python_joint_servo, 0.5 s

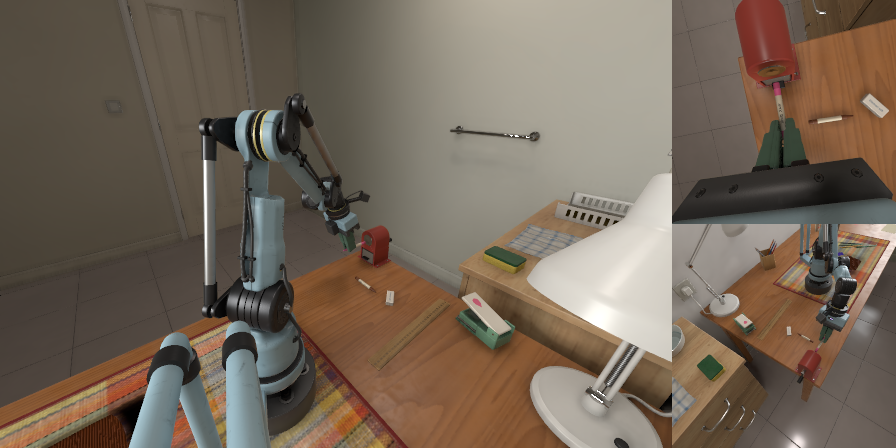R joints -58 15 129 -12 75 -142, 253 334 94, 30 12 -94, 37 -93 0, 8. Camera 24 -351 502, 24 87 -42, 96 -26 0
arm.servo_j([-1.021, 0.266, 2.248, -0.203, 1.303, -2.476])
arm.gripper.move(0.008)

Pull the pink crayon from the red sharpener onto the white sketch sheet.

arm.servo_j([-1.026, 0.237, 2.319, -0.242, 1.391, -2.192])
arm.gripper.move(0.000)
